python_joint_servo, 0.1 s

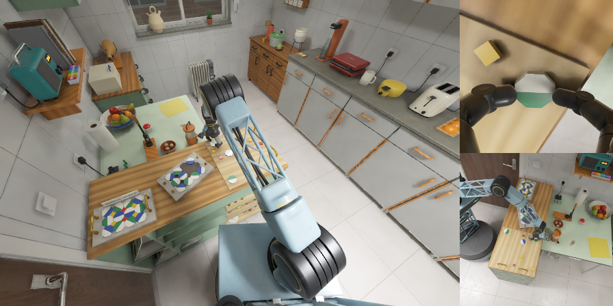R joints -28 61 -11 78 14 42 -31, 801 288 22, 1 0 -100, 73 69 0, 43, tips 0 -36 159, 30 123 159, 0 30 160, -30 123 159. Torso joints 623. Base. Camera 15 201 908, 62 -3 -79, -4 -100 0
arm.servo_j([-0.487, 1.059, -0.190, 1.364, 0.242, 0.736, -0.545])
arm.gripper.move(0.043)
arm.move_thumb(0.000, -0.036, 0.159)
arm.move_index(0.030, 0.123, 0.159)
arm.move_middle(0.000, 0.030, 0.160)
arm.move_ring(-0.030, 0.123, 0.159)
torso.move(0.623)
base.move(0.000, 0.000, 0.000)

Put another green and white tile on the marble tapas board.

arm.gripper.move(0.028)
arm.move_thumb(0.000, -0.035, 0.157)
arm.move_index(0.030, 0.115, 0.165)
arm.move_middle(0.000, 0.027, 0.158)
arm.move_ring(-0.030, 0.117, 0.164)
